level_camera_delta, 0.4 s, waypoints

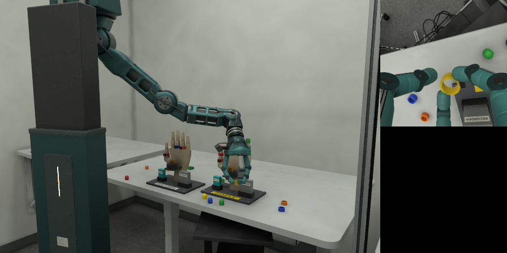R 174 348 1080, 2 98 -21, -11 21 97, 25, tips 0 -18 150, 18 11 152, -20 12 152. Base. Camera 459, 0 14 99, 100 0 0

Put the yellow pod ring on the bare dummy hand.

R437435626503452516485t500500500i493497497m506497498 B500500500
